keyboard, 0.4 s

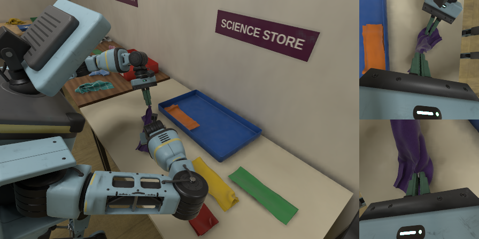R -117 684 698, -16 82 56, 96 0 28, 7. L -139 542 821, 20 89 -41, -90 0 -44, 2. Base. Camera 714, 1 62 79, 100 -2 0

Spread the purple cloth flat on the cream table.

R> f1 w1 x2 L> f1 x2
